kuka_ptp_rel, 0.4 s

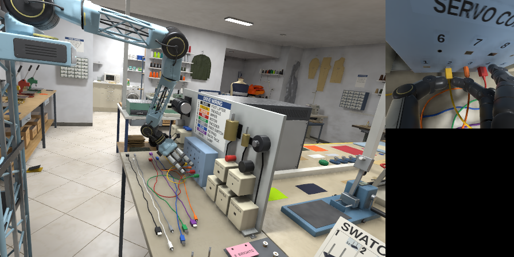R joints 4 90 21 101 27 -63 56, 715 85 66, 68 -22 -70, -13 -97 18, 6, tips 0 -17 159, 30 95 176, 0 13 163, -30 105 172. Torso joints 949. Base. Camera 230 -982 565, 43 87 -24, 90 -41 11

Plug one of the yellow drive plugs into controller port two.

PTP_REL {A1 -0.68, A2 -0.09, A3 -0.02, A4 -0.90, A5 1.83, A6 0.08, A7 -1.29}
GRIP(0.0)
